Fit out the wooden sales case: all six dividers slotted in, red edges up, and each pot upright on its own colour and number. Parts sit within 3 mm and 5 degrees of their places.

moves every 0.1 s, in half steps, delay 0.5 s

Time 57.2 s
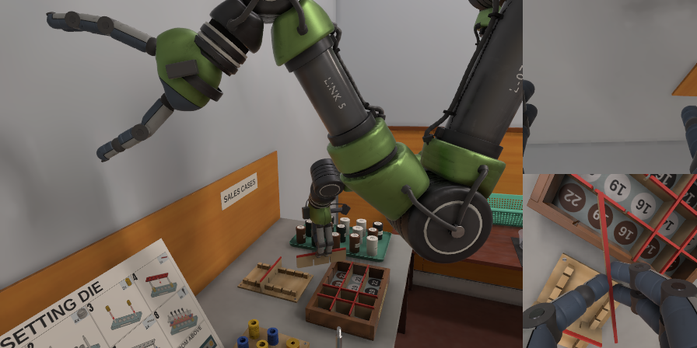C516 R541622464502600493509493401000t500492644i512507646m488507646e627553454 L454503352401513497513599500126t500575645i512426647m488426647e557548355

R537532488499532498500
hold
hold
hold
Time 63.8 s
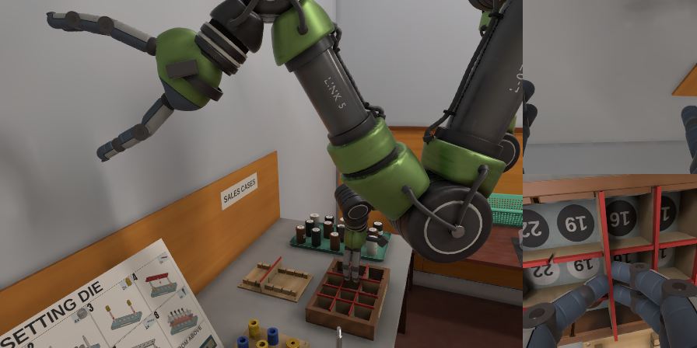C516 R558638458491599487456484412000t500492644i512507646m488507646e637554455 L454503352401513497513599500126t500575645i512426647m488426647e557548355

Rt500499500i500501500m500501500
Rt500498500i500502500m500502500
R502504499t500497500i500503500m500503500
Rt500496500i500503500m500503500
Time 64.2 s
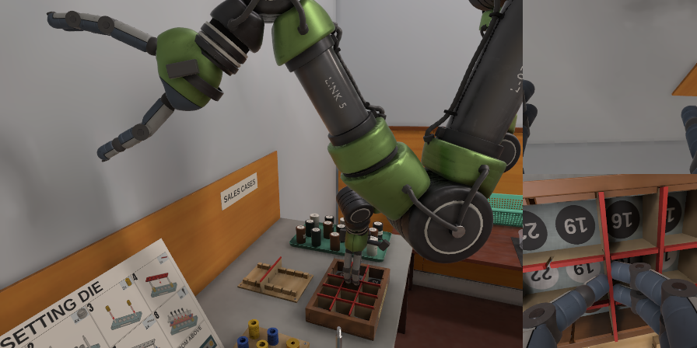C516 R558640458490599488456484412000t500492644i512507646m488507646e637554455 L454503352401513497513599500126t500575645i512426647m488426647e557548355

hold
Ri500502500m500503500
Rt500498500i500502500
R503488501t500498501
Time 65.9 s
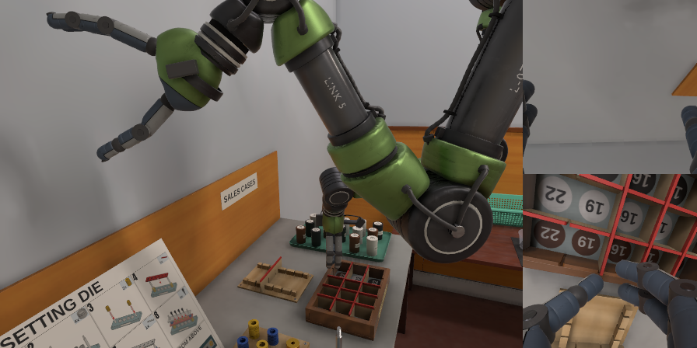C516 R541629466498599486501486401012t500485645i512514647m488514646e626553455 L454503352401513497513599500126t500575645i512426647m488426647e557548355

R413500545505426502500
R415502544504424502500
R419508544504428502500
R431518537502438503500
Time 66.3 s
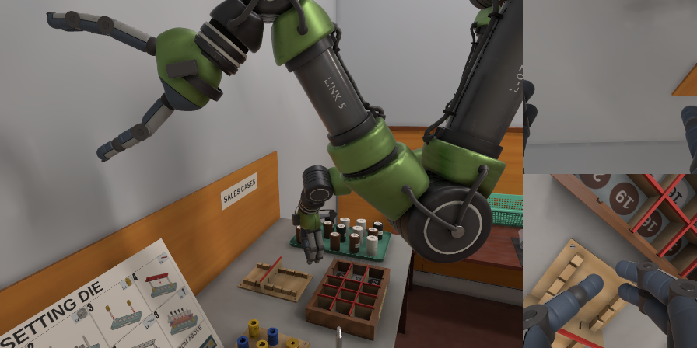C516 R527629473504599488541488410012t500485645i512514647m488514646e615551457 L454503352401513497513599500126t500575645i512426647m488426647e557548355

R450526529502454503500
R470520517
hold
R498502504501496502500
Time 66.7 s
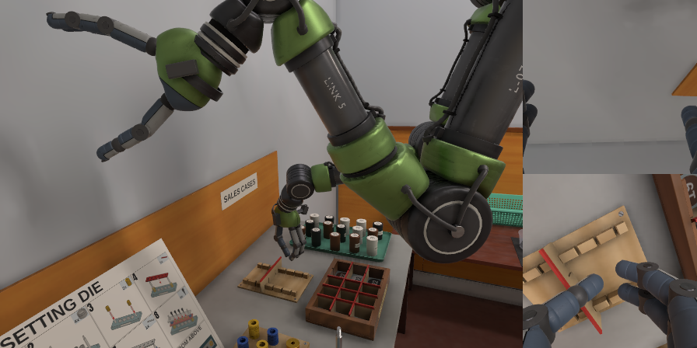C516 R513630480508599493574489434012t500485645i512514647m488514646e602547460 L454503352401513497513599500126t500575645i512426647m488426647e557548355

hold
hold
R496510484
R489524469
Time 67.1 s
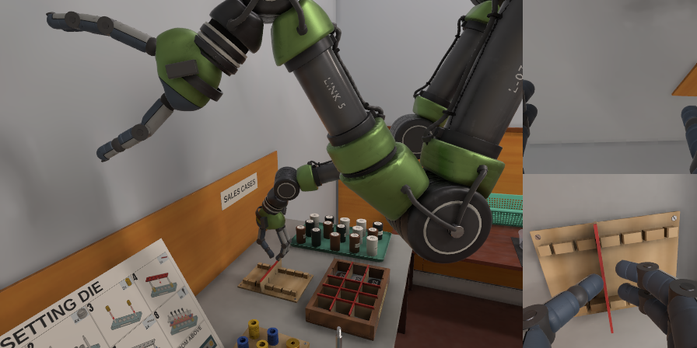C516 R505633485508600496588491454012t500485645i512514647m488514646e594543463 L454503352401513497513599500126t500575645i512426647m488426647e557548355

R486534464
R489534472
R496530484
R499522494t500504500i500495499m500497500
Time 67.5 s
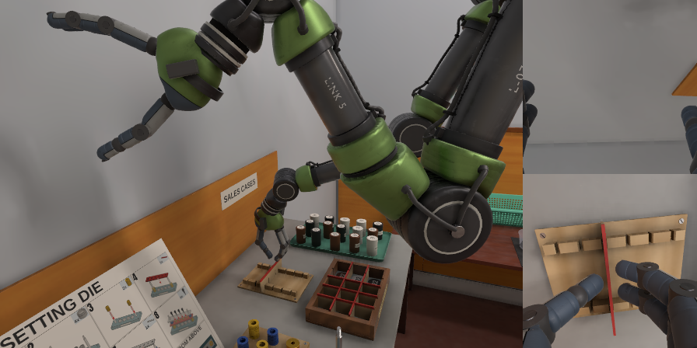C516 R504634485508600496589491455012t500485645i512514647m488514646e594543463 L454503352401513497513599500126t500575645i512426647m488426647e557548355

R503514498t500505500i500494499m500496500
R503506501i500494500
Rt500505500i500495500m500496500
R503500501t500505500i500496500m500496500
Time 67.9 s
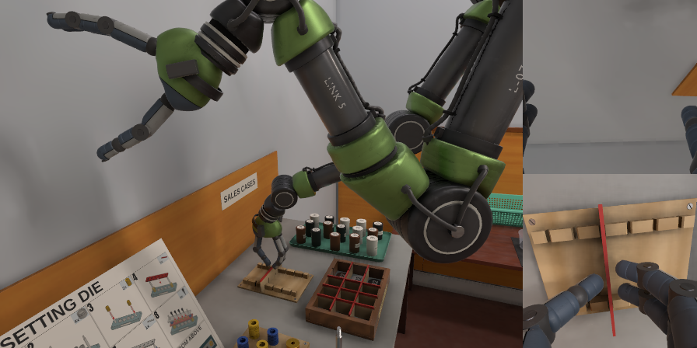C516 R502639480508600496589491455012t500485645i512514647m488514646e588540462 L454503352401513497513599500126t500575645i512426647m488426647e557548355

Rt500499500i500499500m500496500
Ri500500499m500495500
Rt500505498i500496498m500498499
Rt500512495i500492497m500495498
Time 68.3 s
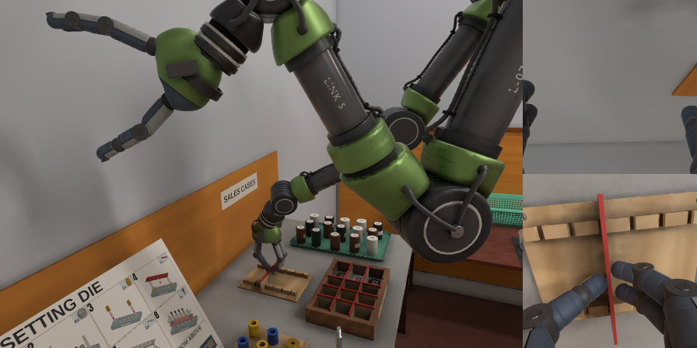C516 R502641479508600496589491455003t500490645i512509647m488511646e586539462 L454503352401513497513599500126t500575645i512426647m488426647e557548355

Rt500518492i500488495m500492495
Ri500486494m500489495
hold
Rm500489495
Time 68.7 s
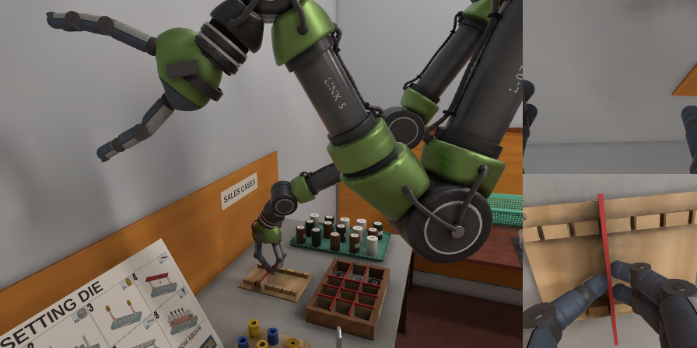C516 R502642479508600496589491455001t500489646i512508647m488507647e586539463 L454503352401513497513599500126t500575645i512426647m488426647e557548355

hold
R504498500
hold
hold
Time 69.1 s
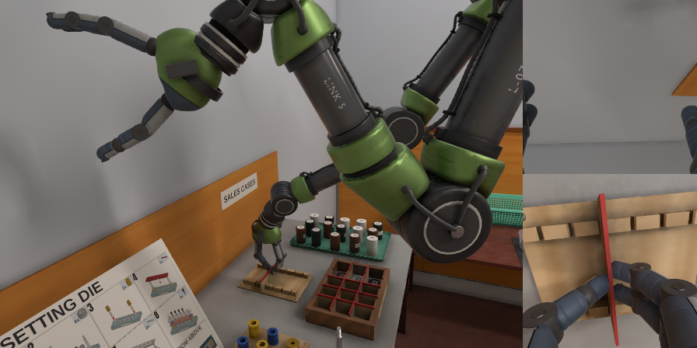C516 R502642479508600496589491455000t500493645i512507647m488508646e586539462 L454503352401513497513599500126t500575645i512426647m488426647e557548355

hold
R504484500
R504468500
R504444500
R509428500500504500500
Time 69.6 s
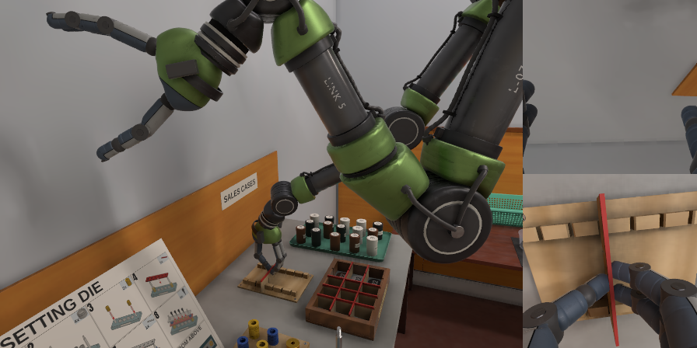C516 R502642479508600496589491455000t500493645i512507647m488508646e586539462 L454503352401513497513599500126t500575645i512426647m488426647e557548355

R532420496500522500500
R560424491500542500500
R584446487502560499500
R599468483502570499500
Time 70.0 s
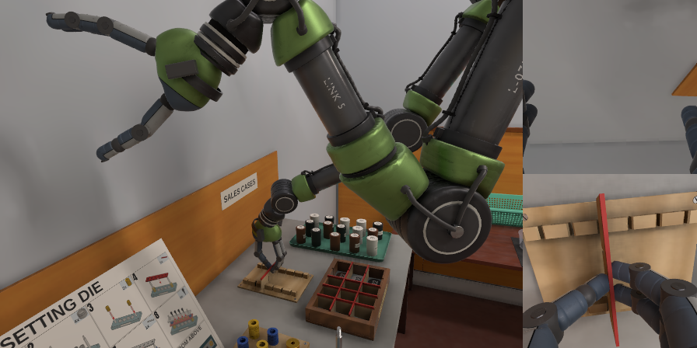C516 R502638479508600496589491455000t500493645i512507647m488508646e590541462 L454503352401513497513599500126t500575645i512426647m488426647e557548355

R603488483501574497500
R605496482501576497500
R603500483501576497500
R603500483501576497500
